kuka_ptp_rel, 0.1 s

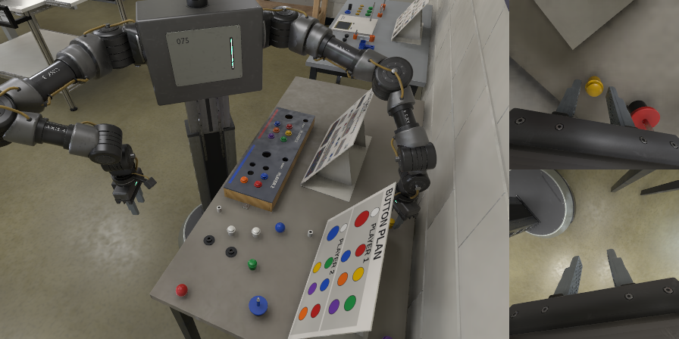R joints 91 45 -125 134 -63 -22 103, 341 -300 117, 0 0 -100, 94 -34 0, 40. L joints 80 42 -122 56 -53 14 23, 565 505 39, 0 0 -100, -100 -3 0, 40. Torso joints 881. Base. Camera 1055 -97 907, -69 18 -70, 26 97 -1

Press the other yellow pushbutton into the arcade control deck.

L: PTP_REL {A1 0.01, A2 0.02, A3 0.01, A4 0.05, A5 -0.01, A6 -0.03, A7 0.02}
L: GRIP(0.2)
